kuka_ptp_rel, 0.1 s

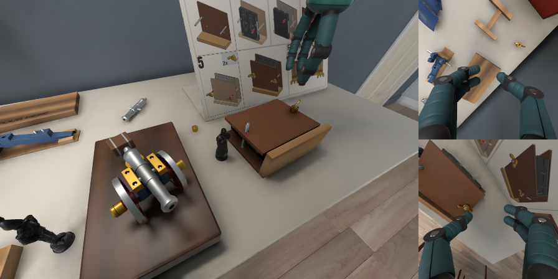R joints 83 32 -62 72 79 -95 51, 534 -73 113, -1 0 -100, 100 5 -1, 55, tips 0 -37 145, 12 36 146, -12 36 146. L joints 68 115 -82 98 -73 72 71, 295 602 147, -4 3 -100, 26 96 2, 29, tips 0 24 146, 12 -22 147, -12 -22 146. Torso joints 486. Base. Head 15 45. Camera 187 21 225, 68 18 -71, 26 -97 0

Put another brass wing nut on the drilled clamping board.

R: PTP_REL {A1 0.00, A2 0.01, A3 0.00, A4 0.05, A5 0.00, A6 -0.01, A7 0.03}
R: GRIP(55.5)
L: PTP_REL {A1 -1.38, A2 -0.19, A3 -0.65, A4 -2.69, A5 1.23, A6 -1.18, A7 6.35}
L: GRIP(29.0)
